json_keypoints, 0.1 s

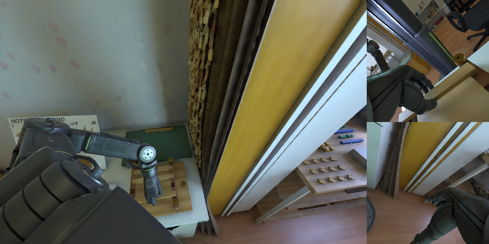R 222 -260 632, -9 -3 -100, 95 29 -10, 81, tips 13 -10 103, 18 89 104, 3 90 105, -11 90 102, -24 88 86. L 215 273 848, 1 -8 -100, 68 73 -5, 15, tips 11 -25 104, 20 -52 105, 5 -53 105, -9 -36 47, -18 -35 43. Base. Head 35 45. Camera 117 48 1494, 58 41 -70, 58 -81 0
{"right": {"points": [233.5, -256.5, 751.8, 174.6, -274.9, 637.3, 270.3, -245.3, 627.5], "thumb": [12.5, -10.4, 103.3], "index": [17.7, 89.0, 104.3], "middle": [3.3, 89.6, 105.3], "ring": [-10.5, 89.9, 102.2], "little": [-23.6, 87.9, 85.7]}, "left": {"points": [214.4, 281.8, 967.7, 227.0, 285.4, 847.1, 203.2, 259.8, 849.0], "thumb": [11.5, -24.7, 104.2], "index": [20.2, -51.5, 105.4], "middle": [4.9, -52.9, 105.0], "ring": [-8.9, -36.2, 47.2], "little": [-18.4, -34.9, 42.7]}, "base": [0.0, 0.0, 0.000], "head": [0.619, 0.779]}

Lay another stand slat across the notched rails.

{"right": {"points": [233.7, -256.3, 751.8, 174.7, -274.7, 637.3, 270.4, -245.2, 627.5]}, "left": {"points": [213.8, 282.3, 961.2, 221.8, 279.6, 841.1, 208.1, 264.9, 842.2], "thumb": [14.2, -41.2, 98.7], "index": [18.4, -41.0, 101.6], "middle": [4.4, -45.9, 101.9], "ring": [-9.1, -36.4, 47.1], "little": [-18.0, -34.9, 42.7]}, "base": [0.0, 0.2, 0.000], "head": [0.617, 0.779]}
